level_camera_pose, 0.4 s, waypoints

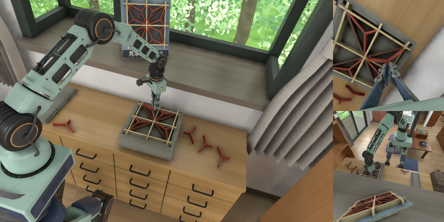R 35 805 868, 5 100 2, -52 1 85, 5. Base. Camera 934, 8 69 72, 99 -12 0
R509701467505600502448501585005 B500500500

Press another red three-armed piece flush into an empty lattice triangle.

R509702467502600503448498585000
